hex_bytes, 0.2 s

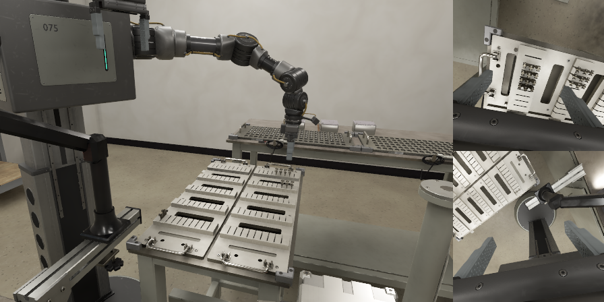R -246 -22 744, 0 100 0, -61 0 -79, 110. L 263 361 1112, 0 100 0, -27 0 -96, 110. Base. Camera 479, 1 31 95, 100 -2 0

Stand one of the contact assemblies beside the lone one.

8008008008008008000008047FB8D4800800800561800800800
